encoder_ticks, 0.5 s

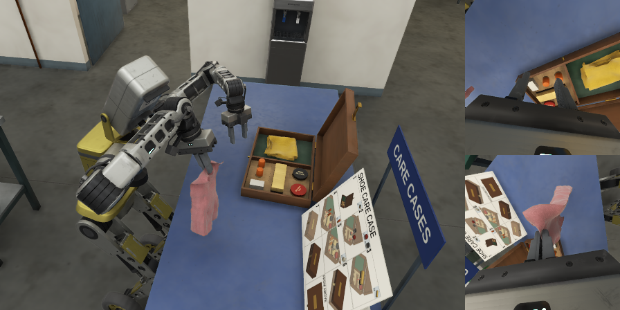R joints 143 32 -93 104 118 -97 -17, 367 -99 308, 38 -1 -92, -92 0 -38, 3. L joints 122 67 -93 121 110 -95 22, 364 246 163, 16 -11 -98, 57 82 0, 50. Torso joints 281. Base. Camera 648 -805 1037, -21 72 -66, 95 31 3
3675,2414,988,3230,3392,946,1850,3,3431,2815,986,3427,3299,967,2294,50,281,0,0,2048

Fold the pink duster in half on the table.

3675,2411,989,3230,3392,947,1852,0,3431,2817,987,3427,3299,966,2292,50,281,0,0,2211
